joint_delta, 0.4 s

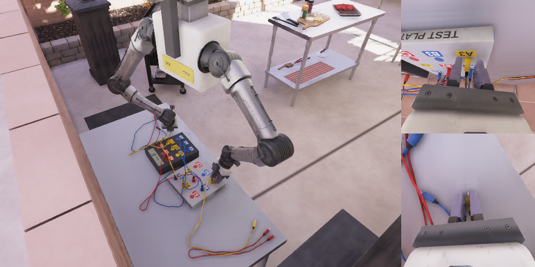R joints 30 31 -124 107 36 -79 60, 22 -201 25, -31 -34 -89, -73 68 0, 12. L joints 24 61 -116 115 -33 -50 100, 137 288 60, 41 -18 -89, 40 92 0, 26. Torso joints 630. Base. Camera 768 846 1163, -50 -53 -68, -71 70 -2

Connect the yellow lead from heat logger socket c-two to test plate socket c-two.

R500500500500500500500488 L565597478614651515380518 B500500500
